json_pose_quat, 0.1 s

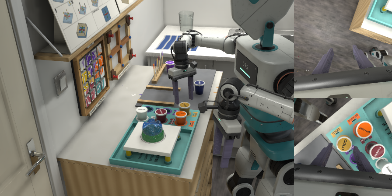R 359 -192 103, -3 9 -100, 95 31 0, 69. L 383 360 176, 10 0 -100, 0 -100 0, 64. Base. Camera 758 1278 953, -13 -87 -48, -98 18 -6
{"right": {"position": [0.359, -0.192, 0.103], "rotation": [0.040, -0.588, -0.807, -0.029], "gripper": 0.069}, "left": {"position": [0.383, 0.360, 0.176], "rotation": [0.001, 0.999, -0.002, 0.048], "gripper": 0.064}, "base": [0.000, 0.000, 0.000]}

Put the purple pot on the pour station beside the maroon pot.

{"right": {"position": [0.355, -0.234, 0.123], "rotation": [0.033, -0.581, -0.813, -0.024]}, "left": {"position": [0.383, 0.359, 0.176]}}
